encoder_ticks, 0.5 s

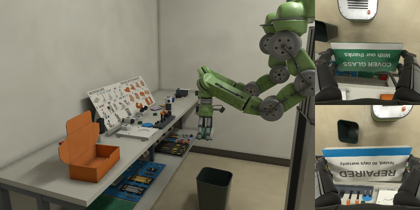R joints 13 -19 60 73 118 150 16, 448 -280 143, 0 -1 -100, 0 100 -1, 126, tips 18 -91 135, 18 91 135, -18 91 135, -18 -93 135. L joints -15 -36 69 80 119 149 44, 389 116 145, 0 0 -100, 0 100 0, 126, tips 19 83 141, 18 -84 140, -18 -84 140, -18 84 140. Torso joints 743. Base. Camera 270 1301 596, 29 -92 -25, -96 -29 -2
2192,1827,2729,2881,3393,3751,2227,126,18,-91,135,18,91,135,-18,91,135,-18,-93,135,1877,1642,2829,2961,3397,3748,2544,126,19,83,141,18,-84,140,-18,-84,140,-18,84,140,743,0,0,2048

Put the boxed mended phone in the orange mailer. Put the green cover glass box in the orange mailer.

2192,1825,2731,2882,3392,3752,2225,126,18,-82,140,18,72,144,-18,74,144,-18,-73,145,1876,1641,2829,2962,3397,3749,2545,126,19,71,146,18,-67,147,-18,-66,148,-18,64,148,743,41,80,2007
